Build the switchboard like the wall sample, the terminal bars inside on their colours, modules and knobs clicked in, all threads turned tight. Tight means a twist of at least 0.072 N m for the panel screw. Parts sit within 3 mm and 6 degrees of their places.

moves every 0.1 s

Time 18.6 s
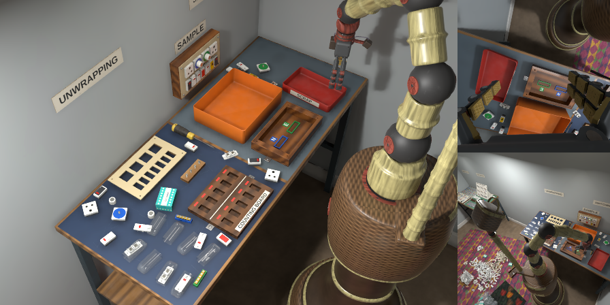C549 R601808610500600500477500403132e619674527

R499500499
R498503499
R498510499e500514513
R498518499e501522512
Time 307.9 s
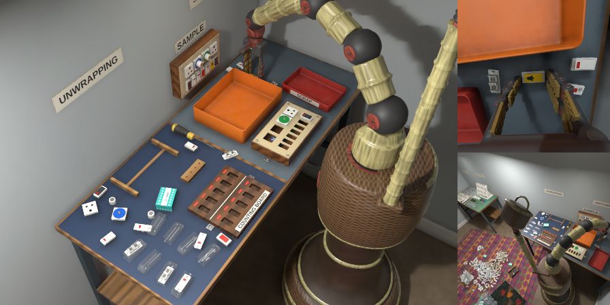C549 R528864682500600500422500563056e574732611

R501497498
R501497498
hold
hold
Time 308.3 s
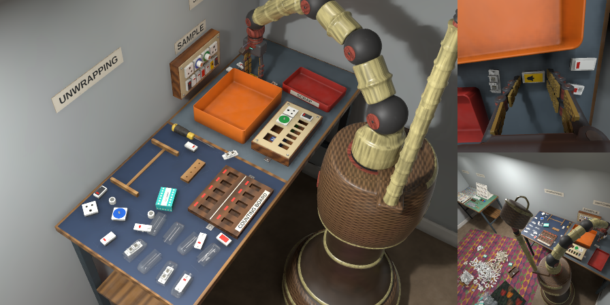C549 R528864682500600500422500563056e574731611

R501498499500500501460
R501498499500500501460
R501498499500501500460
hold
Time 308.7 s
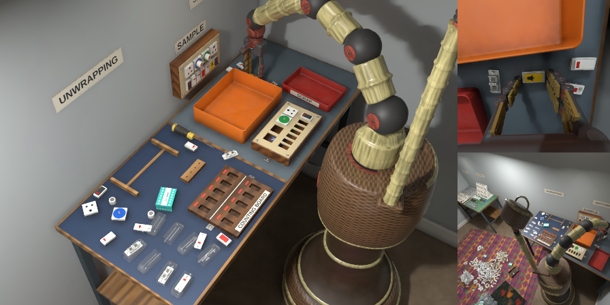C549 R528864682500600500423500563055e574731611

R500498499500500500500
R500498499500499500460
R501498499500500500460
R501498498500500500490
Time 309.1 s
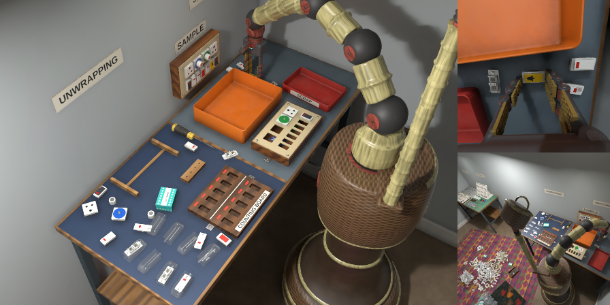C549 R528864682500600500422500563047e574732612

R501498498500500500490
R501498499500500500490
R501495499
R501481499
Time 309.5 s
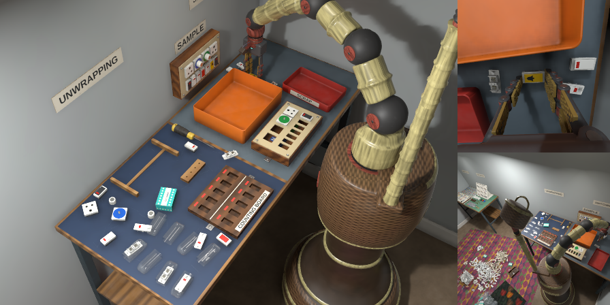C549 R528863682500600499422501563047e574731612

R501465499501497500500
R501455499501488500500
R501455497500478500500
R504459493499471500500
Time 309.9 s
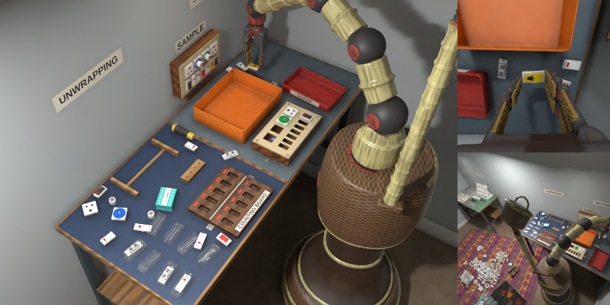C549 R528847682500600501411500546047e577723607

R507463488499468500500
R512471480500467500500
R515479472500468500500
R518489467500468499500
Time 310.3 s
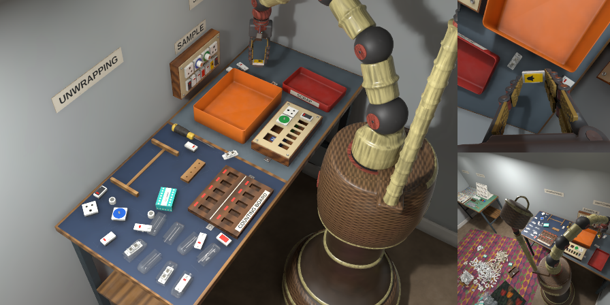C549 R533837673499600500400499502047e582712600

R519495466500468499500
R520499466499468499500
R520499467499468500500
R520498467499467500500
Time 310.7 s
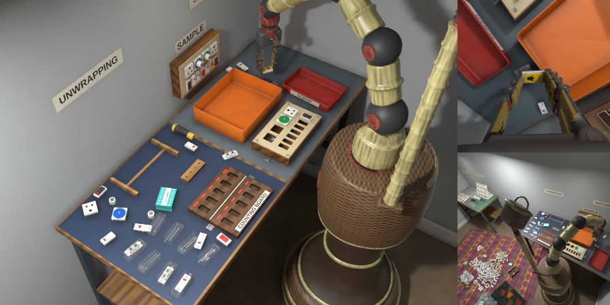C549 R541837660500600500409500458047e586704592

R519498466500467500500
R519499465500468499500
R519499466500468499500
R520499466499468500500
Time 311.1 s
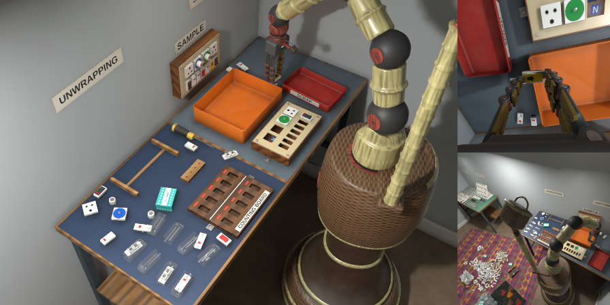C549 R548837647500600500437500423047e591698584

R519498466499468500500
R520498466500468500500
R519499466500467499500
R519499466500467499500
